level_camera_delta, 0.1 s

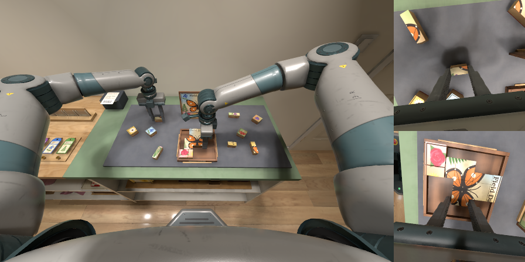R 39 563 365, 0 100 0, 1 0 100, 48. L -228 567 533, 0 100 0, 100 0 5, 45. Base. Head 0 52. Camera 607, 0 79 61, 100 0 0

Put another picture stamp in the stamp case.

R500500500500500500500 L499500500500500500487 B500500500
